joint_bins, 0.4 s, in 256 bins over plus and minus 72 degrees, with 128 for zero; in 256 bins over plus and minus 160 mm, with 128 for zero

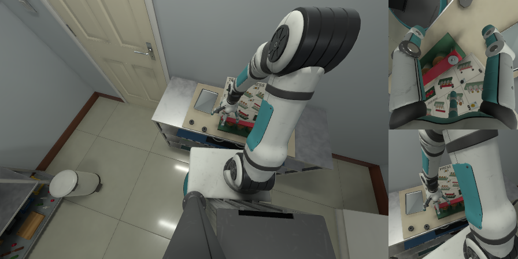R joints -1 25 129 0 26 19, 456 5 167, 0 0 -100, 95 -30 0, 158, tips 0 -89 147, 85 -28 147, 53 72 147, -52 73 147, -85 -28 147. Torso joints 797. Base. Camera 1 191 919, 40 2 -92, 6 -100 0

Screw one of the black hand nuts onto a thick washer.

124 122 130 130 132 123 216 128 137 127 117 132 127 121 119 127 134 118 127 138 131 128 128 128 128 128
